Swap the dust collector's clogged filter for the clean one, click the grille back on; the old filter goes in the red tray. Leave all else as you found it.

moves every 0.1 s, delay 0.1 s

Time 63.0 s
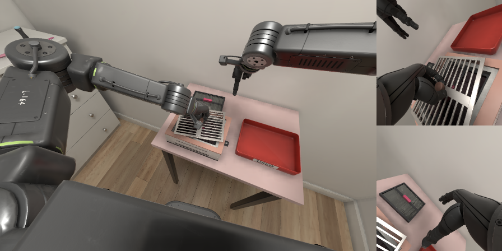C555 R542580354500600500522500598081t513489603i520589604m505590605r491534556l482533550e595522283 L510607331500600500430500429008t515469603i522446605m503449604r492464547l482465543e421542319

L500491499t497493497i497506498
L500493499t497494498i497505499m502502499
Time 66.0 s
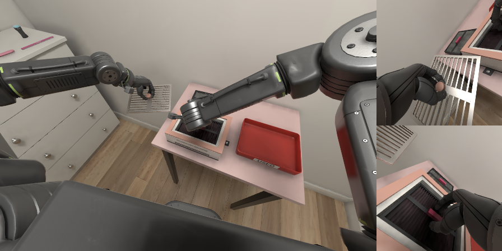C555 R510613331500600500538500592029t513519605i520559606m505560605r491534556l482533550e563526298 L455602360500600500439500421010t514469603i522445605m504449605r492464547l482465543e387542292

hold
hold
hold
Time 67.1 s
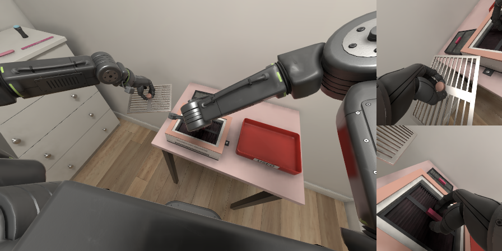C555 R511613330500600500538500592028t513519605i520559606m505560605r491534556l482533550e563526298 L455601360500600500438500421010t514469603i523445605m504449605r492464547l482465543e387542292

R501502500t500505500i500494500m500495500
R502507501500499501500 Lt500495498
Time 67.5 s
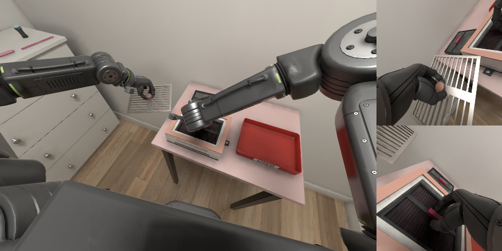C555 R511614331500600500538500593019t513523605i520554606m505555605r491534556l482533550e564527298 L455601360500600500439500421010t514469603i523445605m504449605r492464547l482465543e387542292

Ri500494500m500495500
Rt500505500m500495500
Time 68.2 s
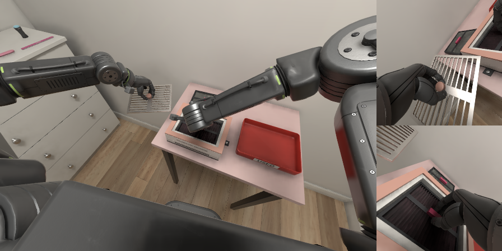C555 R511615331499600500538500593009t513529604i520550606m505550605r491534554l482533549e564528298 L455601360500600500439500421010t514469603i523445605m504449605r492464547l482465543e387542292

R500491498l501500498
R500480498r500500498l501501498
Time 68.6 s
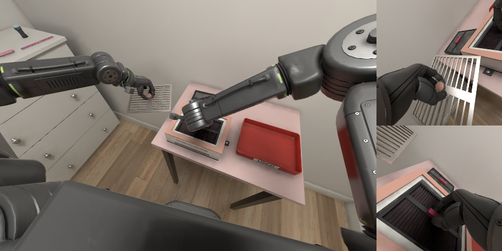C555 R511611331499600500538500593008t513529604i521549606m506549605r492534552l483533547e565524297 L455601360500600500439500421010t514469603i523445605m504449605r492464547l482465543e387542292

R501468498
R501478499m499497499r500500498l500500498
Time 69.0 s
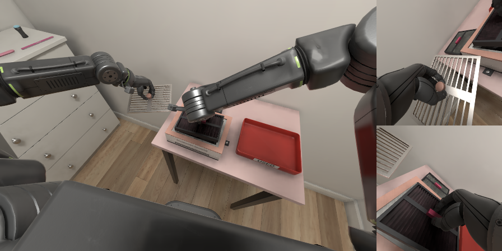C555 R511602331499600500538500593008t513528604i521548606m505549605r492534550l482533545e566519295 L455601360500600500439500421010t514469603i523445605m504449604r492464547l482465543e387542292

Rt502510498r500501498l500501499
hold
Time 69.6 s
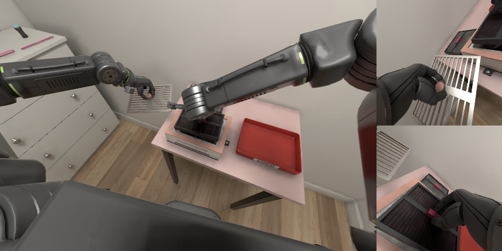C555 R512601331499600500538500593008t513528605i521548606m505549605r492535548l482534543e568519294 L455601360500600500439500421010t514469603i523445605m504449604r492464547l482465543e387542292

R548499489501502500500t502509497r500501499l500501499e539493485
R560499486501502500500e549492478
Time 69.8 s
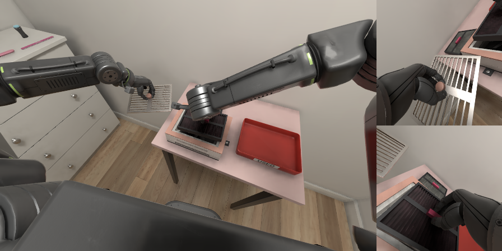C555 R519601329499600501539500592008t513528605i521548606m505549605r492535548l482535543e574518292 L455601360500600500438500421010t514469603i523445605m504449604r492464547l482465543e387542292

R566499484501502500500e553493472
R569499484501502500500e557496467
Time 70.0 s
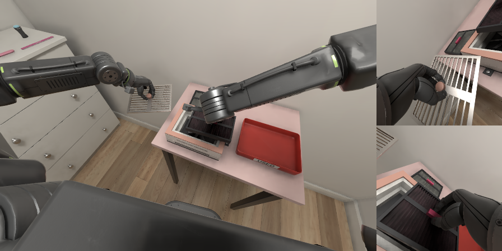C555 R529601327499600501540499592008t513528605i521548606m505549605r492535547l482535543e582516288 L455601360500600500438500421010t514469603i523445605m504449604r492464547l482465543e387542292

R570499484501502500500e557498462
R570500483501502500500e558501456
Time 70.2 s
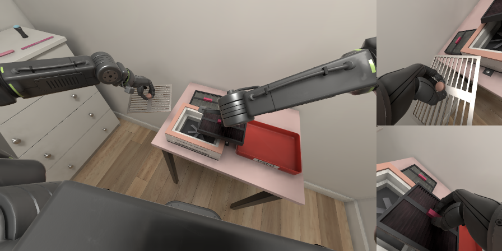C555 R538601326499600502540499592008t513528604i521548606m505549605r492535547l482535542e592516282 L455601360500600500438500421010t514469603i523445605m504449604r492464547l482465543e386542292

R570501483e559512451
R569505483501502499500e560525447
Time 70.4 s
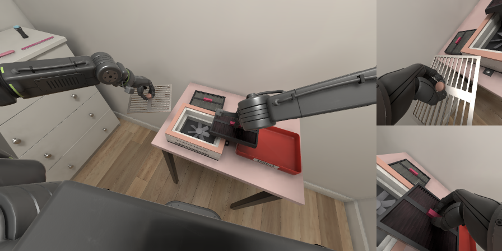C555 R549601323499600503541498591008t513528604i521548606m505549605r492535547l482535542e602517274 L455602360500600500438500421010t514469603i523445605m504449604r492464547l482465543e386543292

R568511484501502499500e560540443
R565519485501502499500e554552442
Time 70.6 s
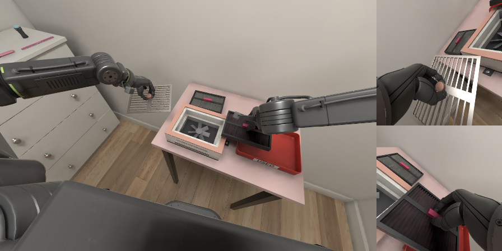C555 R560602321499600503542498591008t513528604i521548606m505549605r492535547l482535542e612522265 L455602360500600500438500421010t514469603i523445605m504449604r492464547l482465543e386543292

R559523486501502500500e545556443 Lm501501499
R546523489e531548454
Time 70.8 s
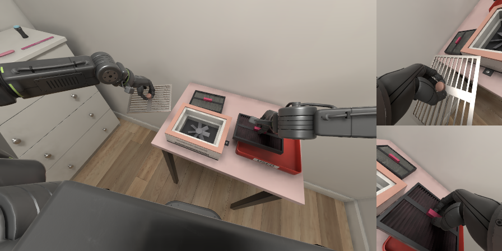C555 R570605319499600503543497590008t513528604i521548606m505549605r492535547l482535542e620531256 L455601360500600500438500421010t514469603i523445605m504449604r492464547l482465543e386542292

R532520492e518537468
R517513495500501499500 Lm501502499
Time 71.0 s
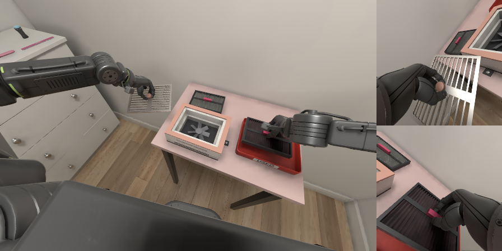C555 R579610317499600504543497590008t513528604i521548606m505549605r492535547l482535542e624538249 L455601360500600500439500421010t514469603i523445605m504448605r492464547l482465543e386542292

hold
hold
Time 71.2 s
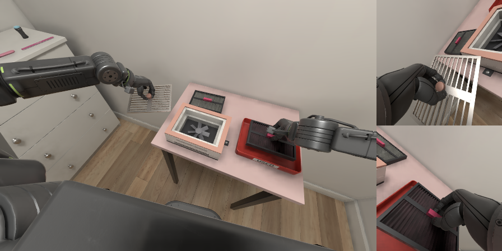C555 R581611317499600504544497590008t513528604i521548606m505549605r492535547l482535542e625540247 L455601360499600500439500421010t514469603i523445605m504449605r492464547l482465543e386542292

R500500499
hold
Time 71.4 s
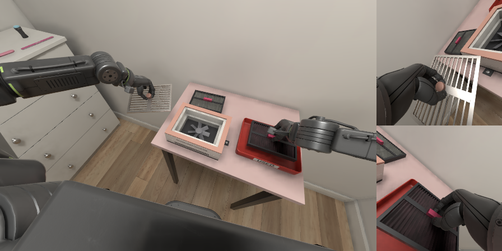C555 R581611317499600504544497590008t513528604i521548606m505549605r492535547l482535542e625540247 L455601360500600500439500421010t514469603i523445605m504449605r492464547l482465543e386542292

hold
L500499499
hold
R499499499501500500500
hold
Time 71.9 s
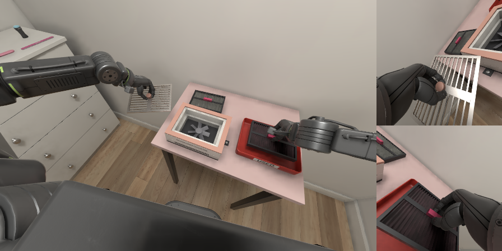C555 R581611317499600504544497590008t513528604i521548606m505549605r492535547l482535542e625540247 L455601360500600500439500421010t514469603i523445605m504449605r492464547l482465543e386542292

hold
hold
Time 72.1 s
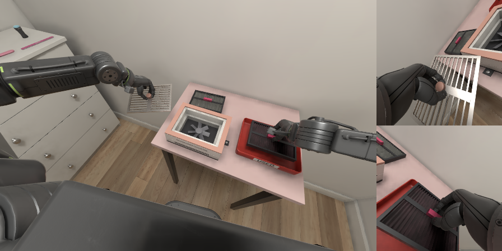C555 R581611317499600504544496590008t513528604i521548606m505549605r492535547l482535542e625540247 L455601360500600500439500421010t514469603i523445605m504449605r492464547l482465543e386542292

R500505500499500500500
R500512500t503510497i498493497m500497499r499501500e499507506
R501521501498500500500e499513508
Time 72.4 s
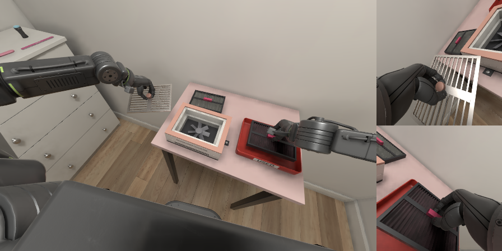C555 R581612317499600504544497590008t513528604i521548606m505549605r492535547l482535542e625541248 L455601360500600500439500421010t514469603i523445605m504449605r492464547l482465543e386542292

R501526501498500501500e499515508
R501524501e499514507
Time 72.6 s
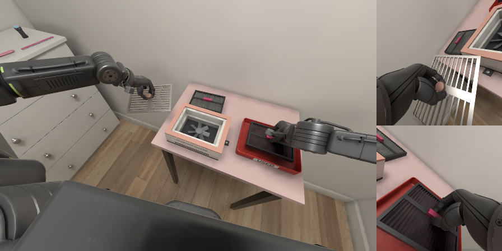C555 R581616317499600503544498590008t513528605i520548606m505549605r491536547l482535542e625544249 L455602360500600500439500421010t514469603i523445605m504449605r492464547l482465543e386542292

R501519500e499514504
hold
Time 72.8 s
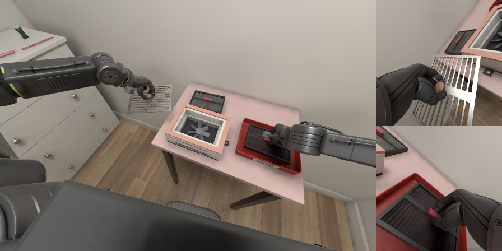C555 R581621317499600502544499590008t513528605i520548606m505549605r491536547l482535542e624546250 L455602360500600500439500421010t514469603i523445605m504449605r492464547l482465543e386543292

R500505499
hold
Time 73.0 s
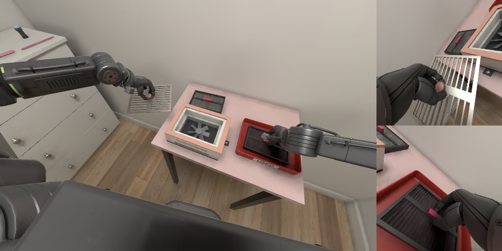C555 R581621318499600502544499590008t513528604i520548606m505549605r491536547l482535542e624547250 L455601360499600500439500421010t514469603i523445605m504449605r492464547l482465543e386542292

hold
hold
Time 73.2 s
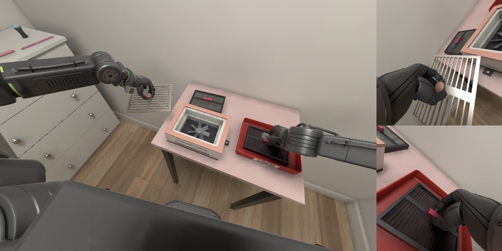C555 R581622318499600502544499590008t513528604i520548606m505549605r491536547l482535542e624547250 L455601360500600500439500421010t514469603i523445605m504449605r492464547l482465543e386542292

R500500499t501505499i499496499m500499500
R500498499t500501500i500500501m500499500
R500492499t500499500i500501500m500501500
R499484500t500498500i500502500m500502500
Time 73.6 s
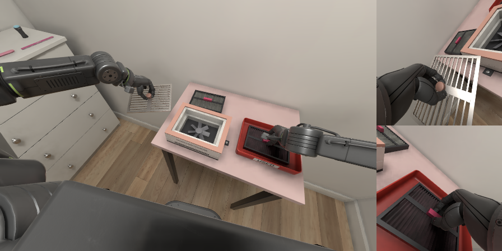C555 R581621318499600502544499590010t513527605i520549607m505550606r491536547l482535542e624547250 L455601360500600500439500421010t514469603i523445605m504449605r492464547l482465543e386542292

R493478506500499500500t500498500i500502499m500503500
R485475515t500497500i500503500m500503500
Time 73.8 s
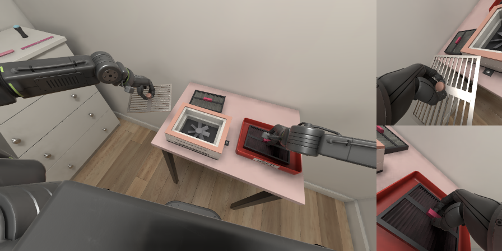C555 R581618318499600502544499590012t513526605i520550606m505551606r491536547l482535542e624545250 L455601360499600500438500421010t514469603i523445605m504449605r492464547l482465543e386542292

R473478527500498500500t500492500i500510500m500508500r500498502l500499503
R463481538500497499500t500490500i500512500m500510500r500499503e475485551
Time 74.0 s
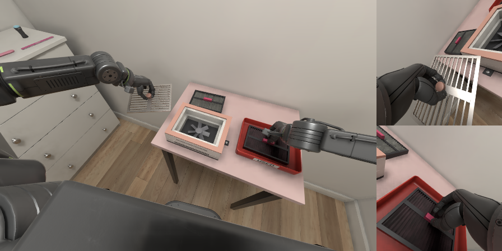C555 R578615321499600502543499590015t513524605i520552606m505553606r491536547l482535542e623544254 L455601360499600500439500421010t514469603i523445605m504449605r492464547l482465543e386542292

R457483545t500493500r500498506l501498505e468485558
R454484548500497500500l500500503e464487557
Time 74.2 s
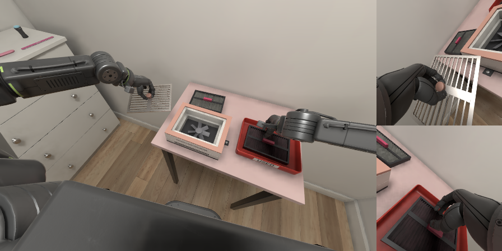C555 R572612327499600501542499591029t513518605i520560606m505560606r491535550l481534545e618541263 L455601360499600500439500421010t514469603i523445605m504449605r492464547l482465543e386542292

R453484549500497500500r500500503e461490553
R453486548500497500500r500500502l500500501e459494549
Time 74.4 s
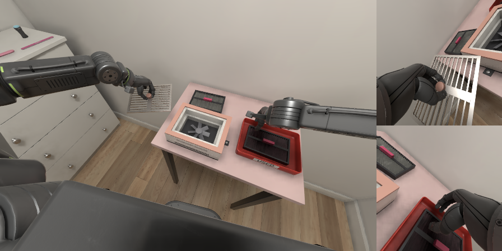C555 R565610335499600501541499591033t513517605i520563606m505562606r491534553l482534547e612540272 L455602360500600500439500421010t514469603i523445605m504449605r492464547l482465543e386542292

R454490546500497500500l500500501e457497545 Lt501496498
R456496545500497500500r500500502e456501541
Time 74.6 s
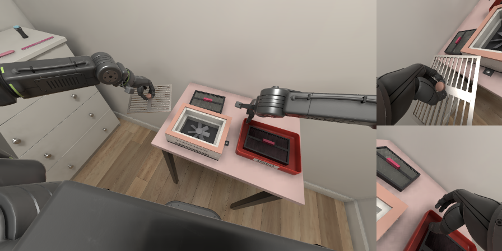C555 R557608343500600500539500592034t513516605i520563606m505562606r491534554l481534548e605539280 L455602360499600500439500421010t514469603i523445605m504449605r492464547l482465543e386542292

R456504545500497500500l500500501e453507539
R455511547501497500500e451513536
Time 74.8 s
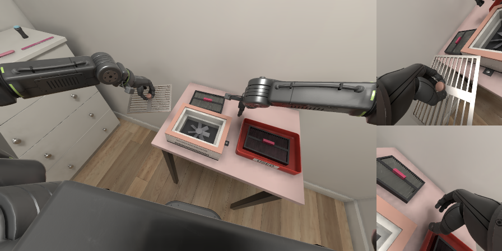C555 R550607350500600500538500593034t513516605i520563606m505562606r491534555l481534548e598539286 L455602360500600500439500421010t514469603i523445605m504449605r492464547l482465543e386542292

R454515548501497500500e445517535
R454516548501497500500
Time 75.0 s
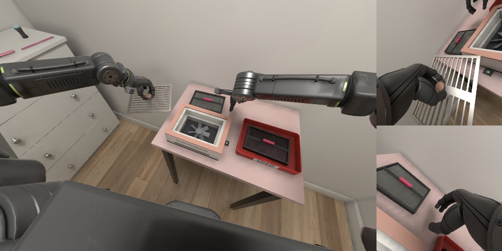C555 R543609358500600500536501593034t513516605i520563606m505562606r491534555l481534549e589542292 L455602360500600500439500421010t514469602i523445605m504449605r492464547l482465543e386543292

R456515547501497500500
R459515543501497500500
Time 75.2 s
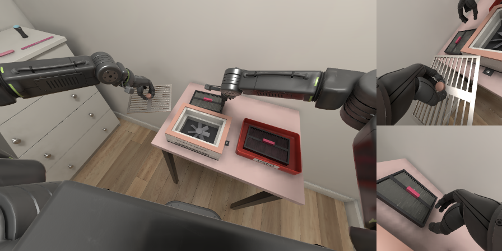C555 R535612366500600499535501594034t513516605i520563606m505562606r491534555l481534549e580545297 L455601360499600500439500421010t514469602i523445605m504449605r492464547l482465543e386542292

R467512535
R476509525501498500500
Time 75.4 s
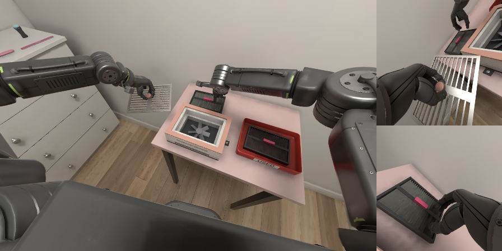C555 R527615374500600499533501594034t513516605i520563606m505562606r491534555l481534549e571548299 L455601360500600500439500421010t514469602i523445605m504449605r492464547l482465543e387542292

R487507515
R495506507
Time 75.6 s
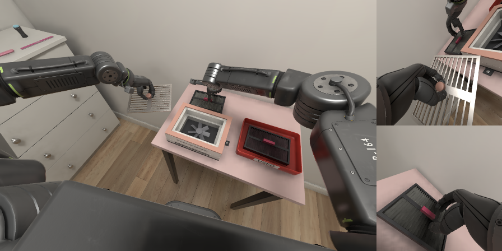C555 R524615377500600499532501595034t513516605i520563606m505562606r491534555l481534549e566551301 L455601360500600500439500421010t514469602i523445605m504449605r492464547l482465543e387542292

R500504502
hold
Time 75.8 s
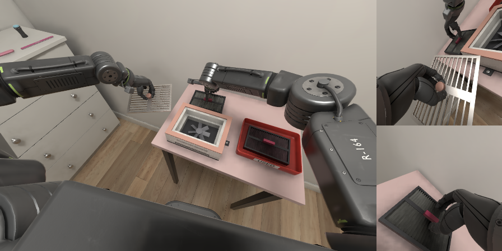C555 R523616378500600499532501595034t513516605i520563606m505562606r491534555l481534549e565551301 L455601360500600500439500421010t514469602i523445605m504449605r492464547l482465543e387542292

hold
hold
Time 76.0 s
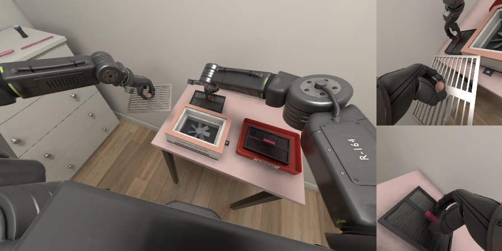C555 R523617378500600500532500595034t513516605i520563606m505562606r491534555l481534549e565552301 L455601360500600500439500421010t514469602i523445605m504449605r492464547l482465543e387542292

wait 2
R502499498
hold
